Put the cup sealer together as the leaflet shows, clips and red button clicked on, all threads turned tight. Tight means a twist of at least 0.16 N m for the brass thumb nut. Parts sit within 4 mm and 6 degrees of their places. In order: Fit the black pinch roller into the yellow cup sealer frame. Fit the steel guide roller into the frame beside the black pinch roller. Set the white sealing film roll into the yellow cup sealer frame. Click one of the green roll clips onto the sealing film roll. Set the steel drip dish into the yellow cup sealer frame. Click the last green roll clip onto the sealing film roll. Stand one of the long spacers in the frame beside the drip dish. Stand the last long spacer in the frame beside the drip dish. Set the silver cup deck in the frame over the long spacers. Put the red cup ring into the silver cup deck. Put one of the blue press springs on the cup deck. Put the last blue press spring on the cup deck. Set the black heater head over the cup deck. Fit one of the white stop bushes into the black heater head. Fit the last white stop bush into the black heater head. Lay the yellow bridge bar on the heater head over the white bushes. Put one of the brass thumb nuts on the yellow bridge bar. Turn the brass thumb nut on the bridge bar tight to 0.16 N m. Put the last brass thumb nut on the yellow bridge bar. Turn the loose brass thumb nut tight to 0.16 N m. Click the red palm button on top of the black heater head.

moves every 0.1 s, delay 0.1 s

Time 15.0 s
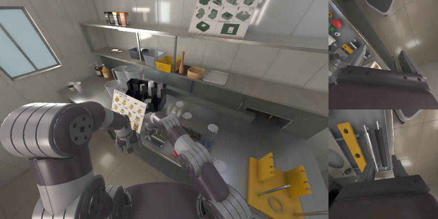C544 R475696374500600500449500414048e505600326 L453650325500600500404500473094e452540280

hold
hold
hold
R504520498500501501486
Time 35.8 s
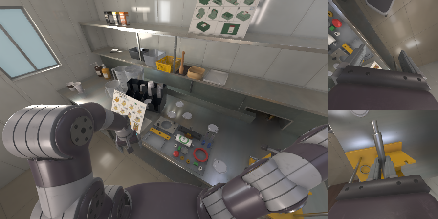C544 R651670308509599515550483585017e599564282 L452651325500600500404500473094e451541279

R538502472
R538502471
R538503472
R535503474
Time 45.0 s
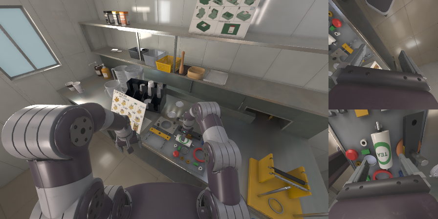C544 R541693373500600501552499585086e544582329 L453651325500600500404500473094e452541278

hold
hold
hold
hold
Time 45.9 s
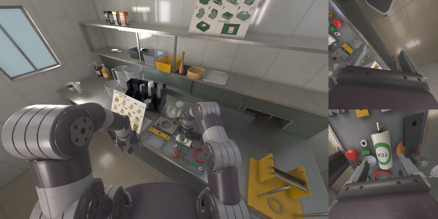C544 R541693373500600501552499585086e543582329 L453651325500600500404500473094e452541279

R501522499499501500486
R502543499499502499500
R502546499
R501535500
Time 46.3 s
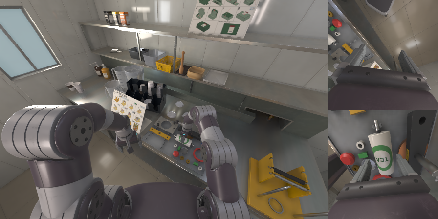C544 R541705374501600499553500585072e543590332 L453651325500600500404500473094e452541279

R501525498
R500516498
R500508498
R500502499
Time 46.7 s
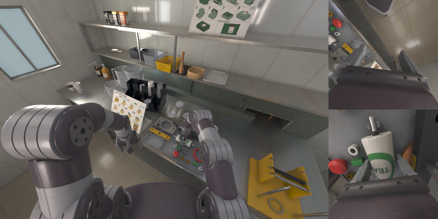C544 R541715373501600499553500585072e543599334 L453651325500600500404500473094e452541278

hold
R500499500500500500481
R500499499
hold
hold
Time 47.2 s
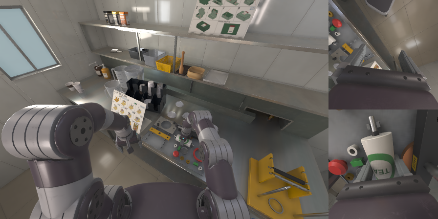C544 R541715373501600500553500585058e543600335 L453651325500600500404500473094e452541278

hold
R500499499500500500494
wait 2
R500485499
R501470499
R505457497500501500500
R513452492500502500500
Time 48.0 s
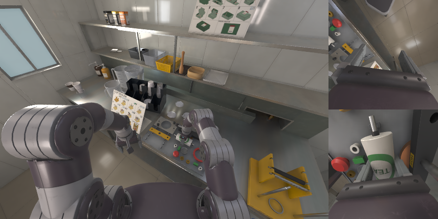C544 R542710373501600500553500585058e543595333 L453651325500600500404500473094e452541278

R530460485500503500500
R547472478500504500500
R555480474500505500500
R557481473499505500500
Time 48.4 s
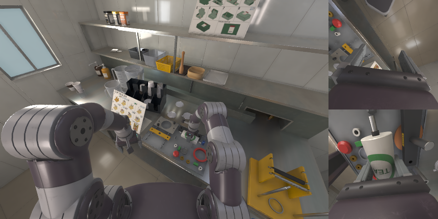C544 R554694368501600500557499582057e551580327 L453651325500600500404500473094e452541278

R557481475499501500500
R558481476500497499500
R557480477500493499500
R557479475500491500500
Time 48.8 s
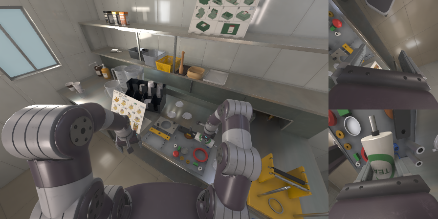C544 R578687357500600500558500581057e565572319 L452651325500600500404500473094e452541278

R556480473500491500500
R555480471500492499500
R555480473
R557481476
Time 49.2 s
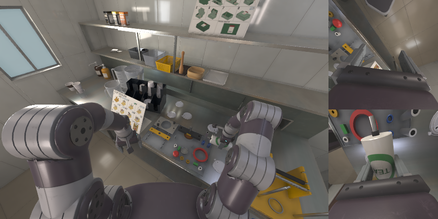C544 R601679346500600500547500588057e578567309 L452651325500600500404500473094e452541279

R560482479499502499500
R561483482499504499500
R560483483500504499500
R556484483500504499500
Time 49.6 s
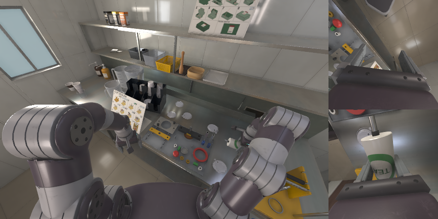C544 R626672337500600499549500587057e590568302 L452651325500600500404500473094e452541279

R534488488500503499500
R512494495
hold
hold
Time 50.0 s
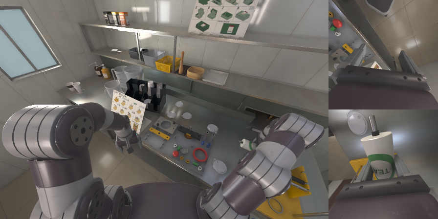C544 R641669333500600499552500585057e596571298 L452651325500600500404500473094e451541279

hold
hold
B499497500
B495488500
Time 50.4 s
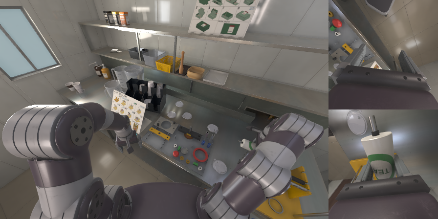C544 R642669333501600499552500585057e597571298 L452651325500600500404500473094e451541279

R500497499 B489475500
B484462500
B480452500
B477446500
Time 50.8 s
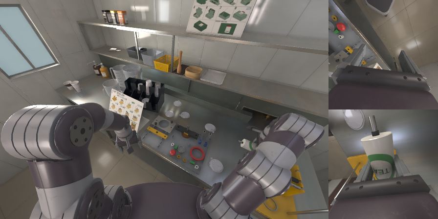C544 R643668332502600499552500585057e599571297 L453652324501600500404501473094e454541277

B476444500
B477445500
B479450500
B482458499
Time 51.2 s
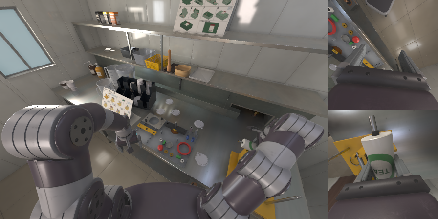C544 R642669333501600500552500585057e596571299 L452651325500600500404500473094e450541279

B487469499
B493483500
hold
hold
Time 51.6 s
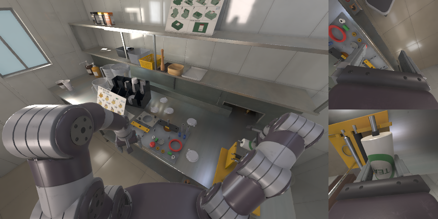C544 R640669333500600500552500585057e594570300 L451651325500600500404500473094e449541280

hold
hold
hold
hold
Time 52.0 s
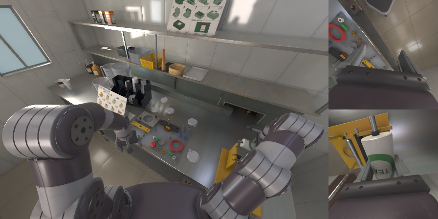C544 R642668333501600499552500585057e598571298 L453651325500600500404500473094e453541278

hold
hold
hold
hold
